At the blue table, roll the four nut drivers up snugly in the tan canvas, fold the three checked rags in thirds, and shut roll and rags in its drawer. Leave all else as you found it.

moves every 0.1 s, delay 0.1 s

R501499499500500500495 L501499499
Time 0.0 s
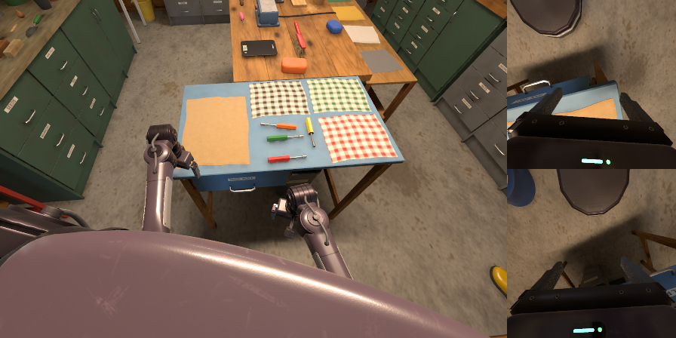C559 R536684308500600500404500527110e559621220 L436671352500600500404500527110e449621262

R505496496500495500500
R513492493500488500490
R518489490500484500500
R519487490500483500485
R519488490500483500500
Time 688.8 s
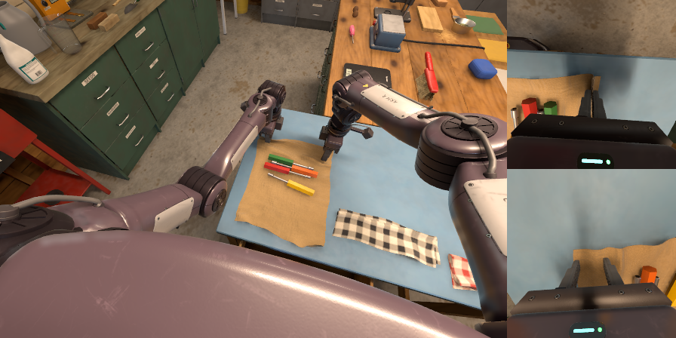C559 R570656363500600500469500405044e577559294 L518656379500600500531500595003e474601299

hold
hold
hold
R500494498
R500487498
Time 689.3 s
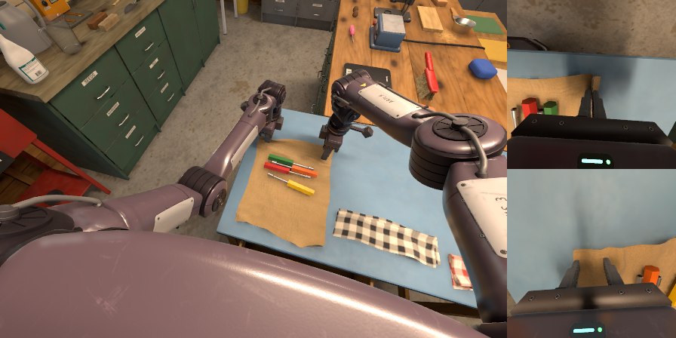C559 R570656364500600500469500405044e576559295 L518656379500600500531500595003e474601299

R499483498
R499483497
R498484495
R496485493
R490488485500501500500
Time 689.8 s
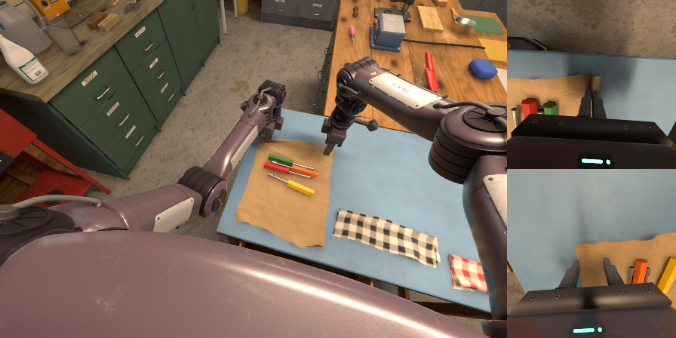C559 R570648363500600500469500405044e580554294 L518656379500600500531500595003e474601299

R483490477500503500500e520490495
R480493473500503500500e518489494
R479494473500503500500e514492494
R479495474500503500500e510494496
R479495474500503500500e507491497
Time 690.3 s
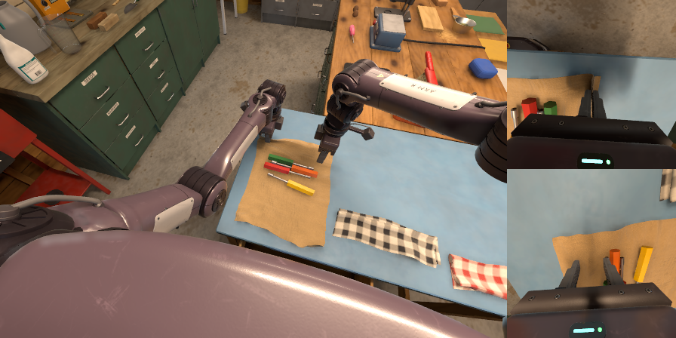C559 R560643351500600500464500407044e592548290 L518656379500600500531500595003e474601299

R479497473499503500500e504494498
R478498474499502500500
R478499475500503500500
R478500475500503500500e500499500
R477501475500503500500e495495502
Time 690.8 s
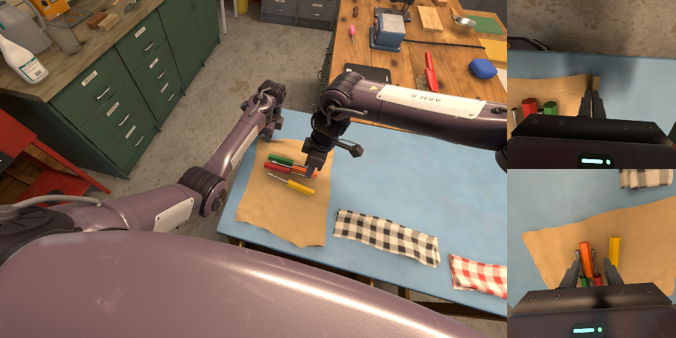C559 R549642337500600500459500409044e596546288 L518656379500600500531500595003e474601299

R478502476499503500500e493498503
R483507483499503500500e494504504
R490511490
R496512495 L499503499
R499512498
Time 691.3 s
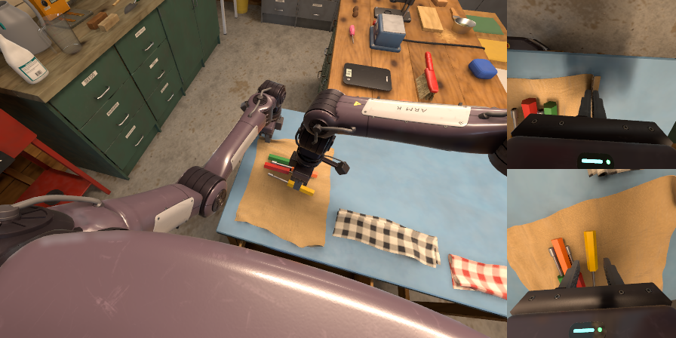C559 R540646328500600500455500411044e594546289 L518656379500600500531500595003e474601299

R500507499
hold
hold
hold
R500503500
R500507500501500500497
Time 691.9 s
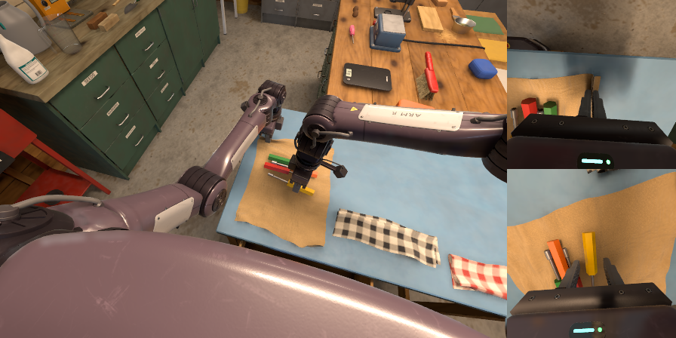C559 R540649328500600500455500411044e593548289 L518656379500600500531500595003e474601299

R499509499
R500509499500500500500
R500509499
R500508499
R500504499
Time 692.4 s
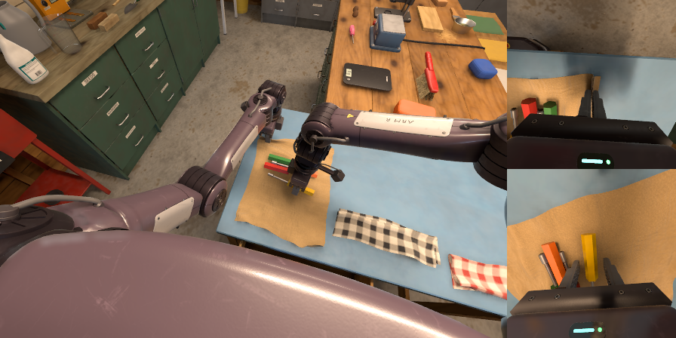C559 R540654328500600500455500411042e593551289 L518656379500600500531500595003e474601299

hold
L498502499500500500500
hold
hold
hold
R499500499500500500496
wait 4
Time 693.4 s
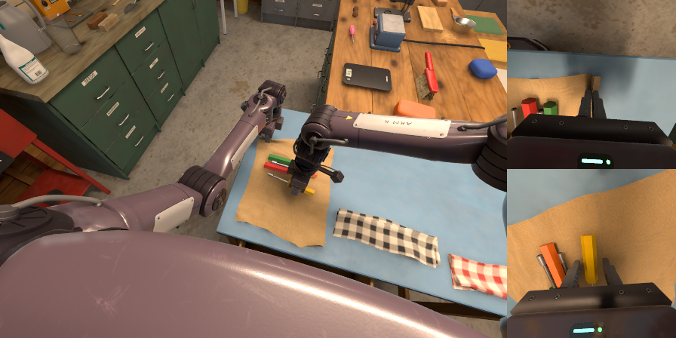C559 R540655328500600500455500411039e593552289 L518656379500600499531500595003e474601299

R500499499500500500496
hold
R500499500500500500496
hold
R499499499500500500496
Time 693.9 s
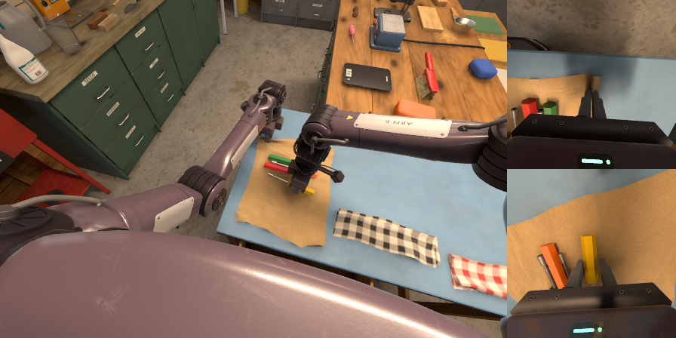C559 R540655328500600500455500411029e593552289 L518656379500600499531500595003e474601299

R499500499
R499500499500500500496
hold
hold
R500499500500500500506
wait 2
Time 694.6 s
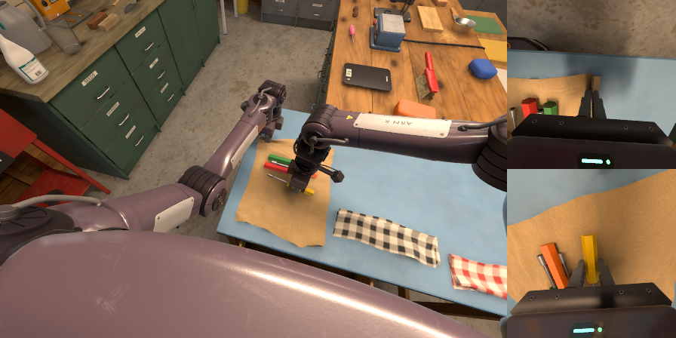C559 R540655328500600500455500411024e593552289 L518656379500600499531500595003e474601299

R499500499
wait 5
R499495500
R499491500500499500500
R500488500
R500488501500499500500
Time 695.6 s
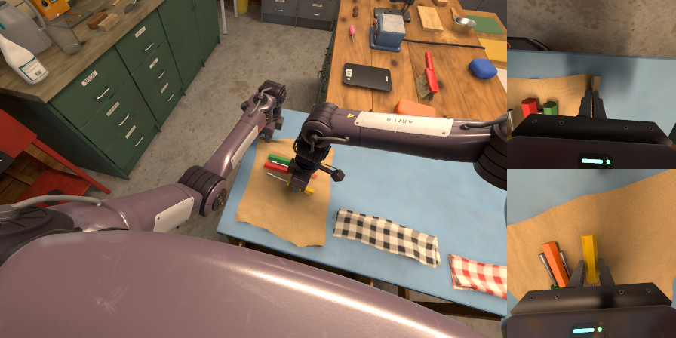C559 R540653328500600500456500410024e593551289 L518656379500600499531501595003e474601299

R500488501
R501489503500498500500
R503491508500497500500
R504493513500497500500e494492504
R505495517500497500500
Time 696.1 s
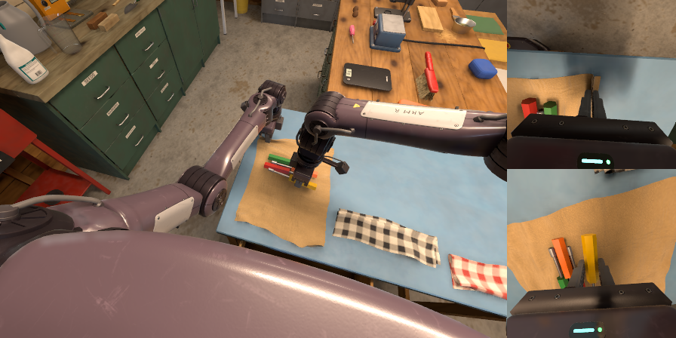C559 R541647330500600500459500409024e594547289 L518656379500600500531500595003e474601299

R507497520501497499500
R507499520501497499500
R507499520500497500500
R507500519500497500500
R506501518500496500500
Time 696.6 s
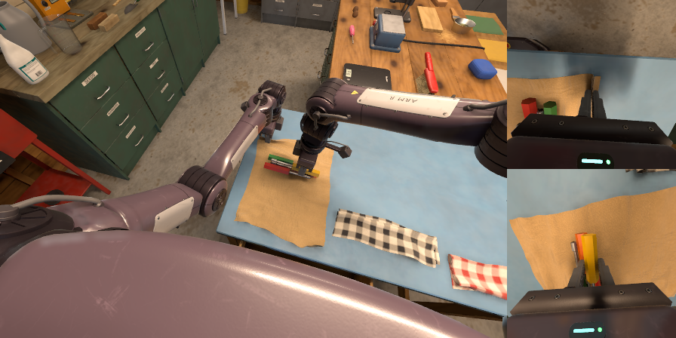C559 R545646341500600500464500407024e589546291 L518656379500600499531500595003e474601299

R504502512
R502504505
R501506500
R500505499
R499503499
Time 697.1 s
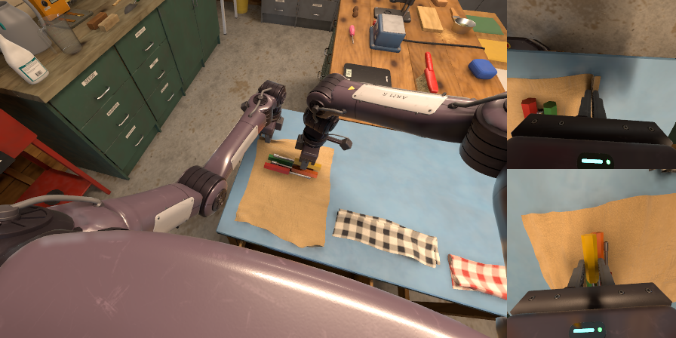C559 R547649347500600500467500405024e586547292 L518656379500600499531500595003e474601299

hold
hold
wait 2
R500500499
R500501500
R500502500
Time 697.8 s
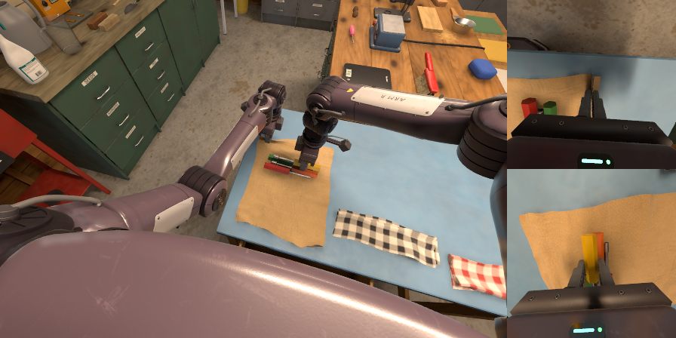C559 R547650347500600500467500405024e586548292 L518656379500600500531500595003e474601299

R499502499
R500501499
R500501500
hold
hold
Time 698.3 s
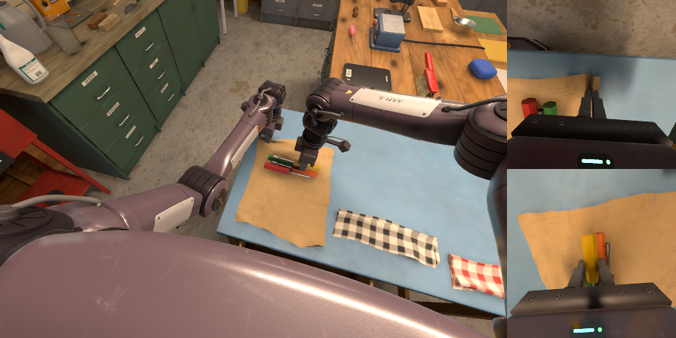C559 R547651347500600500467500405024e585549293 L518656379500600500531500595003e474601299

hold
hold
R500499499500500500510
R500500499500500500504
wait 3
R499499499
hold
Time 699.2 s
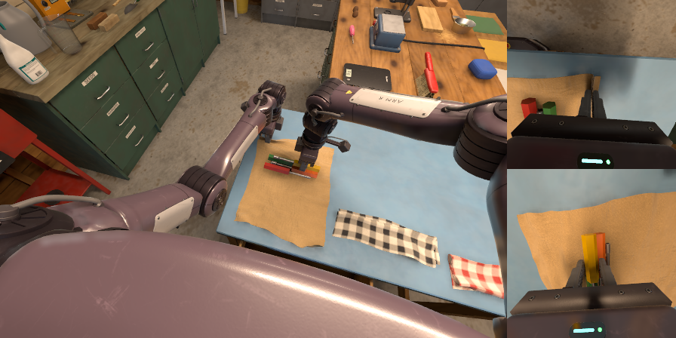C559 R547651347500600500467500405028e585549293 L518656379500600500531500595003e474601299

hold
hold
R500499499500500500503
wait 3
R499500499500500500503
hold
hold
R500499499
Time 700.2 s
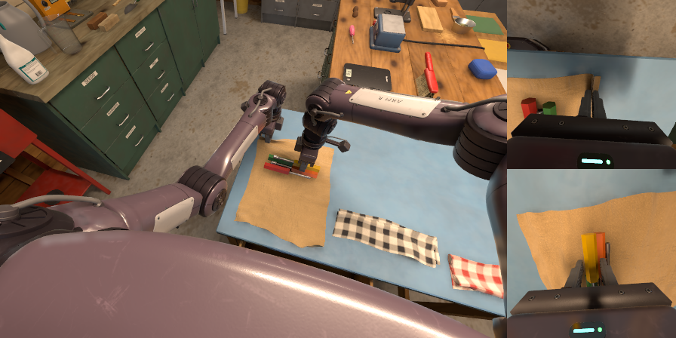C559 R547651347500600500467500405031e585549293 L518656379500600500531500595003e474601299

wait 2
R500494499
R500488499
R499486499
R500487499500500500503
R504487502
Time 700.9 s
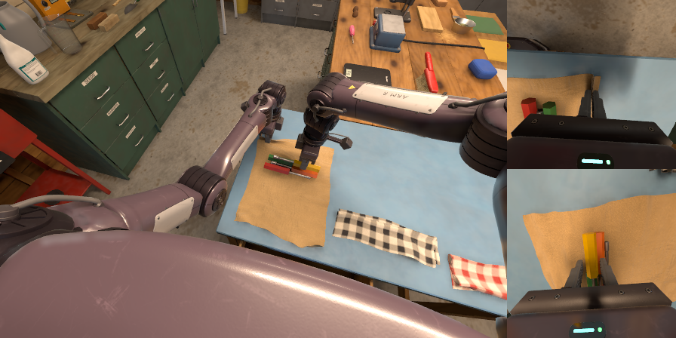C559 R547647347500600500467500405031e586547292 L518656379500600499531500595003e474601299

R509489506500500500508
R516493511
R522497515500500500512
R524501517
R523504516
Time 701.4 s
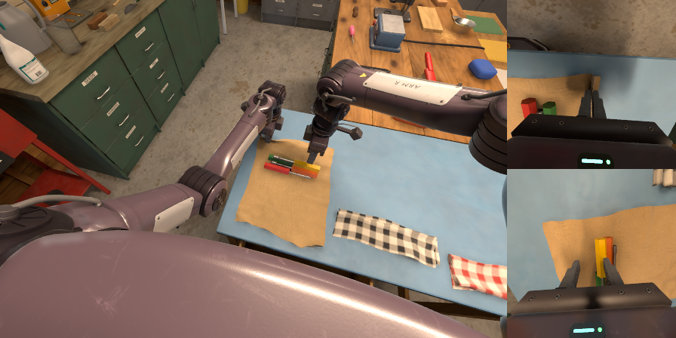C559 R554643352500600500468500405044e587545292 L518656379500600500531500595003e474601299

R522507515
R522511515500499499500
R520514514
R518514512501499500500
R511509507
